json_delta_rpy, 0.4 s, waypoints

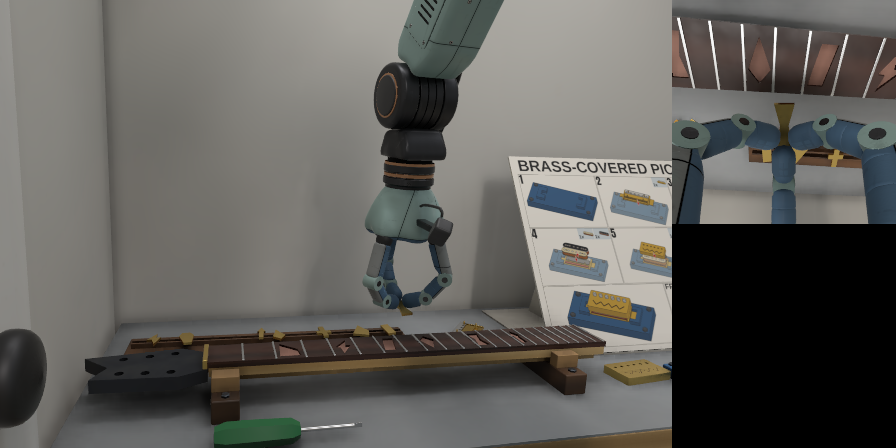R 367 -221 960, 5 -4 -100, 94 34 3, 7, tips 0 -12 133, 10 7 134, -9 5 132. Base. Camera 105 328 1157, 54 -83 -16, -83 -55 3

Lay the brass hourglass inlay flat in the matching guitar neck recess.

{"arm": {"position": {"x": -61.3, "y": -27.5, "z": -5.0}, "rotation": {"roll": 2.0, "pitch": 2.6, "yaw": -3.8}, "grip": 0.02, "thumb": {"thumb_x": 0.0, "thumb_y": 1.1, "thumb_z": -0.7}, "index": {"index_x": -1.6, "index_y": -2.0, "index_z": -0.7}, "middle": {"middle_x": 0.4, "middle_y": -0.4, "middle_z": -0.4}}, "base": {"forward": -0.5, "left": -0.3, "turn_left": 0.0}}
